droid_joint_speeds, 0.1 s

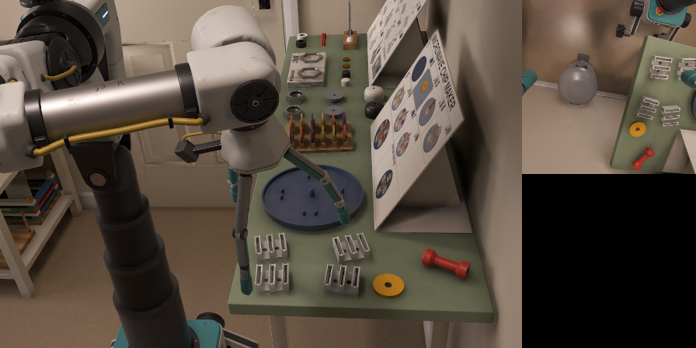R joints 6 105 -1 110 -68 83 129, 391 -388 1143, 7 15 -99, 33 93 16, 175, tips 0 -96 200, 83 48 200, -83 48 200. Torso joints 430. Base. Camera 477 -1017 1680, -13 81 -57, 99 9 -9

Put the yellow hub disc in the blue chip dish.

[0.52, -0.30, -0.66, -0.11, -0.10, -0.10, 0.13, 0.00, 0.000, 0.000, 0.000, 0.000, 0.000, 0.000, 0.000, 0.000, 0.000, 0.000, 0.000, 0.000, 0.00]
